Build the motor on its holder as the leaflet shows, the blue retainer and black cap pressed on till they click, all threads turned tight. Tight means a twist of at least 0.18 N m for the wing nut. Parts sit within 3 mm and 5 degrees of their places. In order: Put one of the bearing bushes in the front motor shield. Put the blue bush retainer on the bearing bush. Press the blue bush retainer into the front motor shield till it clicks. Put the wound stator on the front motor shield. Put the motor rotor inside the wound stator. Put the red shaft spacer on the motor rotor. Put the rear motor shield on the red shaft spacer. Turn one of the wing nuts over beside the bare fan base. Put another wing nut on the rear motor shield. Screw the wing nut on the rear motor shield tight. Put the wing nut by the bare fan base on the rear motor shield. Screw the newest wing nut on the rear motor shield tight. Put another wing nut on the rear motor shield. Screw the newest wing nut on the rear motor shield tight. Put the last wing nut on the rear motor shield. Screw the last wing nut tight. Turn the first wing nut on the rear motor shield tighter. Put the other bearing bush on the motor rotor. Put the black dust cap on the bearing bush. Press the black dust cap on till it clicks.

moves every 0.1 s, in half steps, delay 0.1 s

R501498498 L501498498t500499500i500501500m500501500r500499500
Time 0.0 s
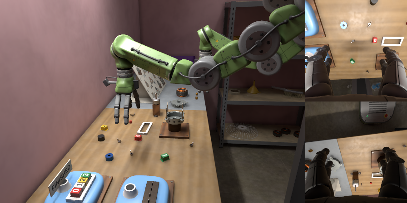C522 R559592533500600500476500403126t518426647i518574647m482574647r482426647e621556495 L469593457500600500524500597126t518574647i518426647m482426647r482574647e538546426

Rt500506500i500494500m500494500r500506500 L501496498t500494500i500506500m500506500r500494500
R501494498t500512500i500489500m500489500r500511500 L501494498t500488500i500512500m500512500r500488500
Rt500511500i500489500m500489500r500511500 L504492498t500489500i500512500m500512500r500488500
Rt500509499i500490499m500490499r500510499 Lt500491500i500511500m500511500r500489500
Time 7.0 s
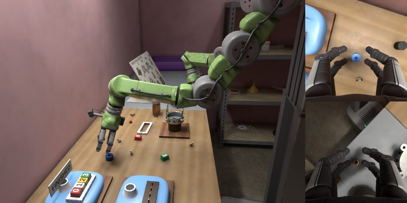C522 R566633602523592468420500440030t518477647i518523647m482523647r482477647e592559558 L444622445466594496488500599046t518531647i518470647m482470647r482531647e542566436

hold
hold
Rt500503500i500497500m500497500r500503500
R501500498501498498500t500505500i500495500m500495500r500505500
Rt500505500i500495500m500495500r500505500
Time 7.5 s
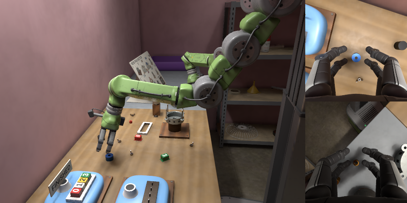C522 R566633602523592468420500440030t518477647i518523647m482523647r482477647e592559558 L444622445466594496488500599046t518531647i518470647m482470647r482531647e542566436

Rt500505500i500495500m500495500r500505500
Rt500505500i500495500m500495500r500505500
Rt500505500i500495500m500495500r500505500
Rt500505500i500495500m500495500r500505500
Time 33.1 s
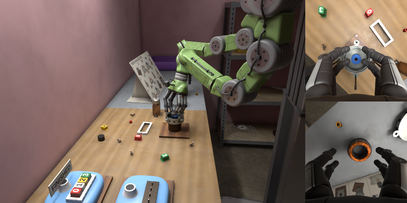C522 R544620626500600500438500421097t518444646i518556646m482556647r482444646e587546562 L516611497473594479440500580029t518521647i518477647m482477646r482523647e573571447

Lt500494500i500505500r500495500
Lt500494500i500505500m500505500r500495500
Lt500494500i500505500m500505500r500495500
Lt500494500i500505500r500495500
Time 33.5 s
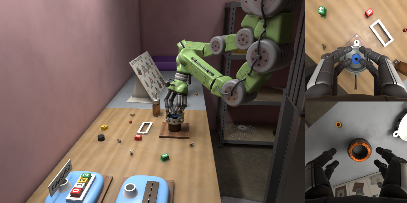C522 R544620626500600500438500421097t518444646i518556646m482556647r482444646e587546562 L516611497473594479440500580016t518514647i518483647m482482646r482517647e573571447

Lt500494500i500505500m500505500r500495500
Lt500495500i500505500m500505500r500495500
Li500505500m500505500r500495500
L501500498i500505500m500505500r500495500
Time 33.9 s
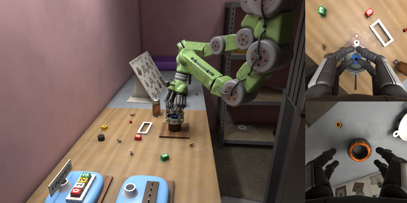C522 R544620626500600500438500421097t518444646i518556646m482556647r482444646e587546562 L516611497473594479440500580001t518506647i518489647m482488647r482511647e573571447

L501508498i500506500m500505500r500495500
L500514500t500499499m500505500r500496500
L501516498t500495498i500507497m500505498r500495498
L501516498t500495498i500505497m500504498
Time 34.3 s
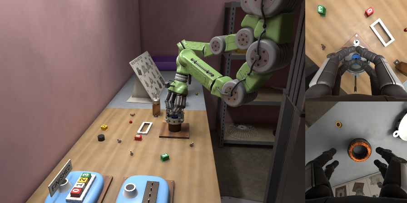C522 R544620626500600500438500421097t518444646i518556646m482556647r482444646e587546562 L516612498473594479440500580000t518506648i518493648m482493647r482506647e573571447

L503518497i500505497
L504522495t500495498i500506497m500505498r500496499
L505526494m500505498
L505532494
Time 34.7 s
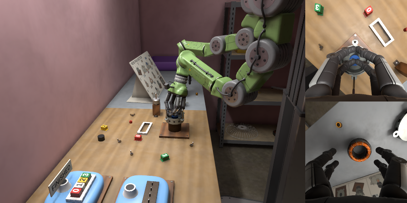C522 R544619626500600500438500421097t518444646i518556646m482556647r482444646e587546562 L515614498472594480440499580000t518505647i518492647m482493646r482504645e573571447

L506536492t500496498m500504499r500498500
L508540491m500504499
Lt500497498i500506497r500500501
Lm500504500
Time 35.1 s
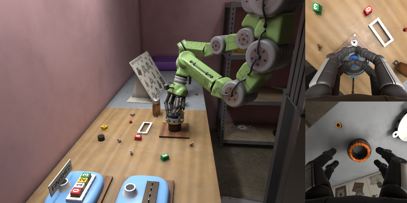C522 R544619626500600500438500421097t518444646i518556646m482556647r482444646e587546563 L515614498472594481440498580000t518505647i518493647m482492645r482503643e573571447

L509538492i500505498m500503500r500501502
Li500505498r500501502
R497502500 L510534490
R493512496 L510518490t500497498m500503501r500502502
